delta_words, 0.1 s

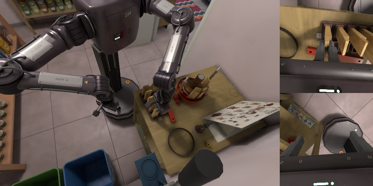R -131 742 287, 0 100 0, -93 0 36, 110. L 154 710 285, 0 100 0, -37 0 93, 8. Base. Camera 1618, 6 87 48, 100 -6 0

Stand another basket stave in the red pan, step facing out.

R right 0 tipaway 0 L right 3 up 30 away 2 ccw 3 close 8 B500500500
